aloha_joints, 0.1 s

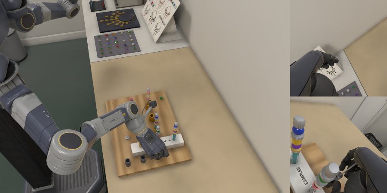R joints 51 80 -115 88 37 -71 122, 546 -336 77, 15 5 -99, 50 -87 3, 13, tips 17 27 106, 18 67 108, 6 44 74, -10 40 66, -21 39 60. L joints 47 77 -28 93 52 -115 13, 505 338 417, 0 0 -100, -100 0 0, 96, tips 15 12 123, 21 -106 124, 4 -106 125, -13 -107 122, -28 -104 102. Torso joints 626. Base. Camera 390 -814 974, 15 65 -74, 97 -23 -1
[0.828, 1.337, -0.486, 1.625, 0.905, -2.012, 0.228, 1.00, 0.015, 0.012, 0.123, 0.021, -0.106, 0.124, 0.004, -0.106, 0.125, -0.013, -0.107, 0.122, -0.028, -0.104, 0.102, 0.893, 1.391, -2.015, 1.538, 0.645, -1.237, 2.121, 0.14, 0.017, 0.027, 0.106, 0.018, 0.067, 0.108, 0.006, 0.044, 0.074, -0.010, 0.040, 0.066, -0.021, 0.039, 0.060, 0.626, 0.000, 0.000, 0.000]

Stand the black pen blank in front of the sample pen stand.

[0.828, 1.337, -0.487, 1.625, 0.904, -2.012, 0.228, 1.00, 0.015, 0.012, 0.123, 0.021, -0.106, 0.124, 0.004, -0.106, 0.125, -0.013, -0.107, 0.122, -0.028, -0.104, 0.102, 0.893, 1.392, -2.014, 1.538, 0.646, -1.238, 2.121, 0.07, 0.017, 0.032, 0.106, 0.018, 0.062, 0.108, 0.006, 0.044, 0.074, -0.010, 0.040, 0.066, -0.021, 0.039, 0.060, 0.626, 0.000, 0.000, 0.000]
